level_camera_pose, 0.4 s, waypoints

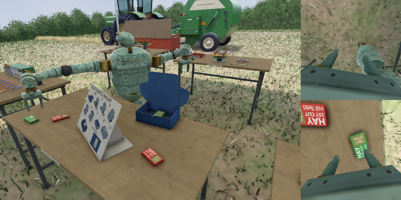R -845 536 1091, -5 100 -5, -66 -8 -75, 75. L 316 458 1629, -1 100 1, -83 0 -55, 76. Base. Camera 623, -2 42 91, 100 4 0
R289634523495600495434492425075 L579615657499600501417500445076 B500500500

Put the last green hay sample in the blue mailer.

B453441553
